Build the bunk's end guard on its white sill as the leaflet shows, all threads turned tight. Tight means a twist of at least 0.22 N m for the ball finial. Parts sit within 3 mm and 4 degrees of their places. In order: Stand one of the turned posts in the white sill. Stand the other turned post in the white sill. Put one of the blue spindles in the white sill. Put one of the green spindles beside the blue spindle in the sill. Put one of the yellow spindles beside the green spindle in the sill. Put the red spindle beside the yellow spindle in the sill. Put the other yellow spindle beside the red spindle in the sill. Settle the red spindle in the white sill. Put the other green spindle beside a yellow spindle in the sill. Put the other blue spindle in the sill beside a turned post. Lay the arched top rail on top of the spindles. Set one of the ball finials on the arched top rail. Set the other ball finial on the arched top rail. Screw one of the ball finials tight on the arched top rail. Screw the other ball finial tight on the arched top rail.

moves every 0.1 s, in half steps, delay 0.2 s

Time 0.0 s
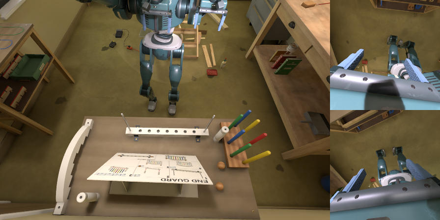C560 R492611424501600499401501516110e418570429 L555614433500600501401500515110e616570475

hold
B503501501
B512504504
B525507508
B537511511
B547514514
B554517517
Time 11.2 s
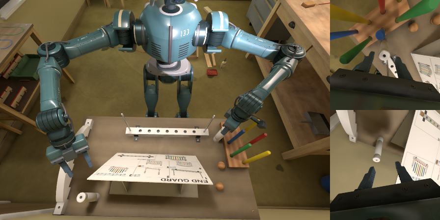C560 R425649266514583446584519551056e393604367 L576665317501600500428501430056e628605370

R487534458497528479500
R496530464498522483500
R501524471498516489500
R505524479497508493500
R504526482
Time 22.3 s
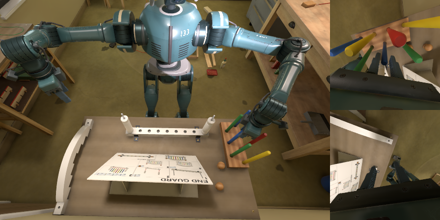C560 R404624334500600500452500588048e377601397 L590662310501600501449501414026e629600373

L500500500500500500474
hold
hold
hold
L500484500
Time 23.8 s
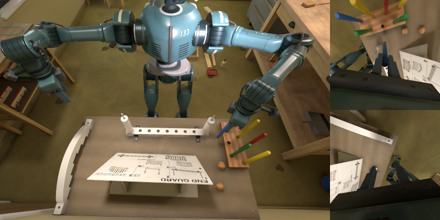C560 R404624334500600500452500588048e377601397 L568643313502600500449501414015e620591365

L387482517
L385486516
L386492514
L386498514500502502500
L387504517
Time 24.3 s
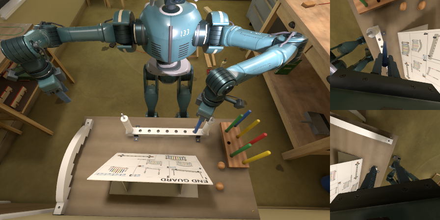C560 R404625334500600500452500588048e377601397 L538637317502600500449501414015e602583354

L387510517e407490474
L387514517
L388516515
L388520515
L388524515
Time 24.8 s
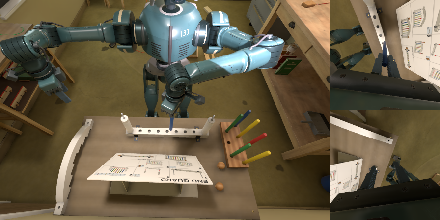C560 R404624334500600500452500588048e377601397 L508638321501600500448501414015e578581346

L390528515
L396528515
L409526514502500500500
L432528511
L460530505
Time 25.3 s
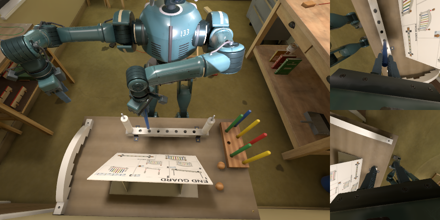C560 R404624334500600500452500588048e377601397 L479645325501600500448501414015e551585344

L484524500
L496512499
hold
hold
hold
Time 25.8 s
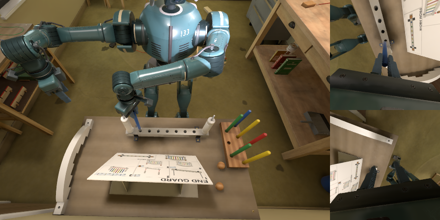C560 R404624334500600500452500588048e377601397 L469651326501600501448501414015e540590346

L503514497498500500500
L505526495
L503532495
L501530496
L500528500
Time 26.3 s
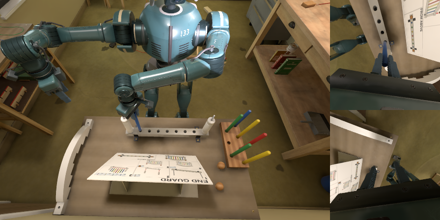C560 R404624334500600500452500588048e377601397 L469654326501600500448501414015e541591345

L500524500
L500514500
hold
hold
hold
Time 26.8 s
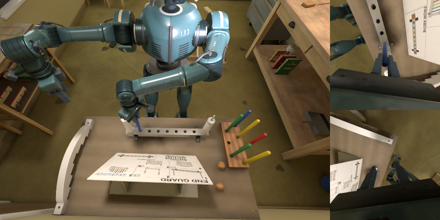C560 R404624334500600500452500588048e377601397 L469660325501600500448500414015e541594345

L500500500500500500517
hold
hold
hold
L500496500
L500474500
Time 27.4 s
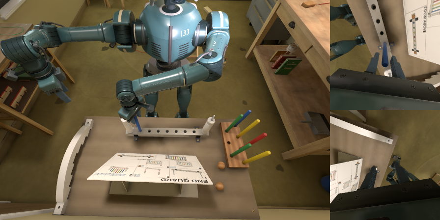C560 R404624334500600500452500588048e377601397 L469660326501600500448500414032e541594345

L502448500
L513430497e515458508
L530426493500500500503
L559438483
L581454478500500500500
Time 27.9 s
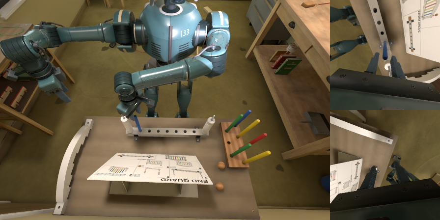C560 R404625334500600500452500588048e377601397 L471649325501600499448500414032e542589346

L595464473
L599468472
L603470473
L603472473
L603478471
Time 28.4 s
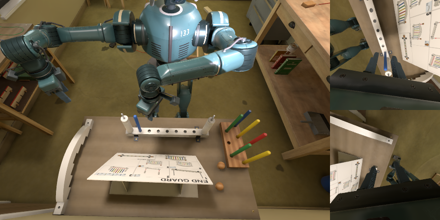C560 R404624334500600500452500588048e377601397 L494637319501600499449500414035e562582344

L603482471e581492515
L603486471
L605488471
L605496471
L605502471
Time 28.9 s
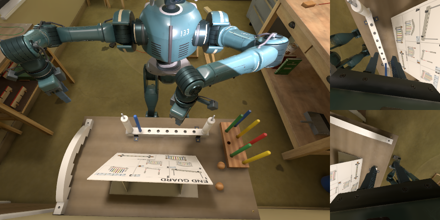C560 R404624334500600500452500588048e377601397 L521632311501600500449500414035e584580347

L605506471
L605510471e558512526
L605514471e555514527
L603516471e551518526
L603520471e546520525
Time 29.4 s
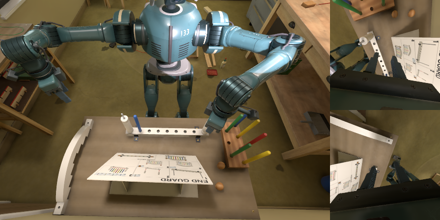C560 R404625334500600500452500588048e377601397 L549633304501600500448501414035e602584353

L603524471500500500500e540520524
L601526472
L599526474
L590528476
L574528480
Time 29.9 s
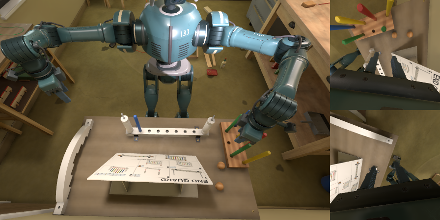C560 R404624334500600500452500588048e377601397 L576639297501600500448501414035e614589360

L546530488
L520528494
L505518497
hold
L500500500
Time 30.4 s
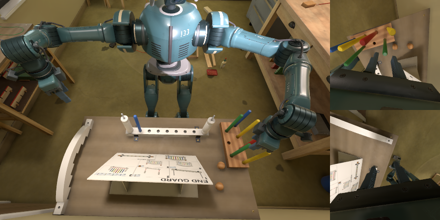C560 R404624334500600500452500588048e377601397 L590647293501600500448501414035e618594362

hold
L500502500
L500518500
L500534500500500500491
L500544500
L500544498
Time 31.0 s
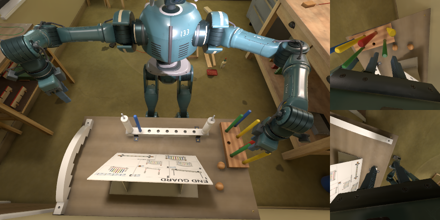C560 R404624334500600500452500588048e377601397 L590649293501600500448501414035e619595362

L502536499
L502528500
L500514500
hold
hold
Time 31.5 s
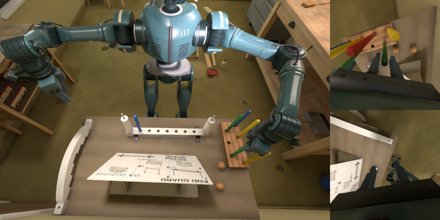C560 R404624334500600500452500588048e377601397 L590659293501600500448501414026e619599362

L500500500500500500474
hold
hold
hold
L500496500
L500474500
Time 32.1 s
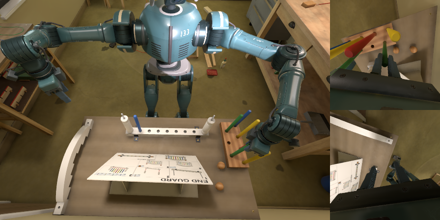C560 R404624334500600500452500588048e377601397 L590659293501600500448501414015e619599362

L498448501e496472501
L484434507
L467432511
L441444517
L418454524
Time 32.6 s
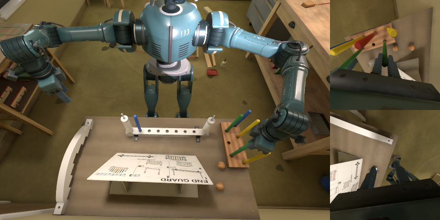C560 R404624334500600500452500588048e377601397 L589650293501600500448500414015e619595362

L405462529
L401464530
L401470530
L399474530e459472480
L398478532
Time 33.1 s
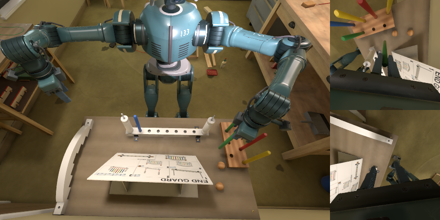C560 R404624334500600500452500588048e377601397 L568638299501600500448501414015e613589359

L396482531
L396488531
L396494531
L396500533
L396506533e431486478
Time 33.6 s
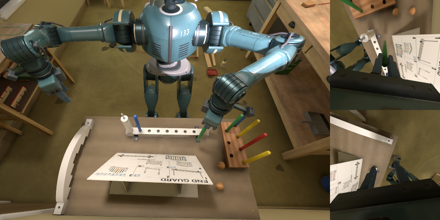C560 R404624334500600500452500588048e377601397 L541632307501600500449501414015e600583353

L396512531
L397516529
L399520530
L398524532
L400526532
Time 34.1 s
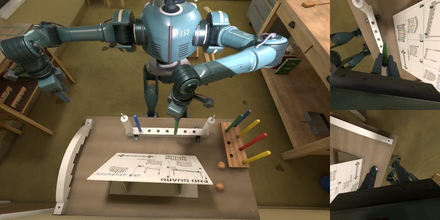C560 R404624334500600500452500588048e377601397 L514634316501600500449501414015e581581347

L402528531
L414526525
L428526520
L454528514
L478528507
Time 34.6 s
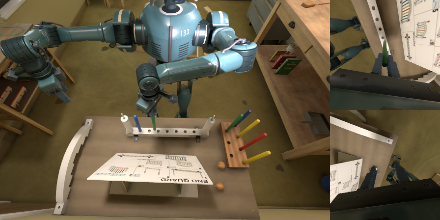C560 R404624334500600500452500588048e377601397 L488641324501600500449500414015e560583344

L494518501
hold
hold
hold
L502514500e502498500
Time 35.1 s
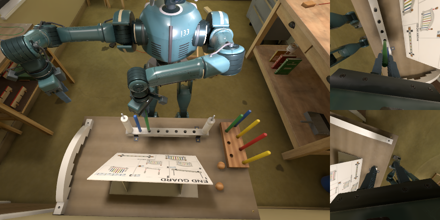C560 R404624334500600500452500588048e377601397 L481646325501600499448500414015e554586344

L504528499
L504532499
L502530500
L500528500
L500524500
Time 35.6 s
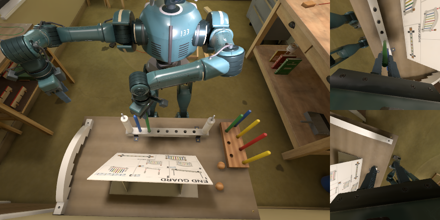C560 R404624334500600500452500588048e377601397 L482651325501600500448500414015e554587343

L500514500
hold
hold
L500500500500498500517
hold
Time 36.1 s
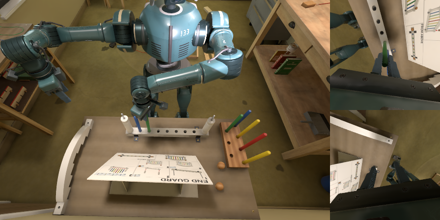C560 R404624334500600500452500588048e377601397 L482655326501600499448500414015e554589343

hold
hold
L500496500
L500474500
L502450500
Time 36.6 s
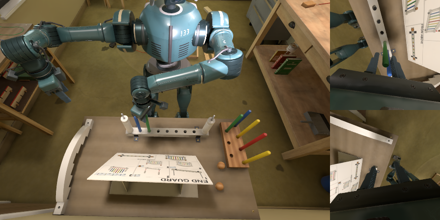C560 R404624334500600500452500588048e377601397 L482655326501600500449500414032e554589343

L513432499
L529426499500502500503
L556438497
L581454494
L598464494
